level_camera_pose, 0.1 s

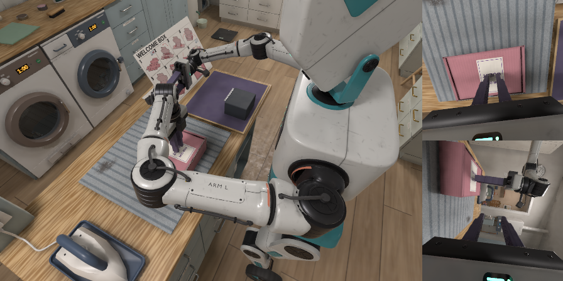R -189 603 693, -42 8 -91, -3 -100 -8, 50. L -142 694 511, 0 100 0, 42 0 91, 20. Base. Camera 791, -2 79 61, 100 2 0
R453651423458508409497400492050 L465673378500600500542500591020 B500500500

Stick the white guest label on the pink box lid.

R453651423458508410497400492050 L464678378500600500542500591020
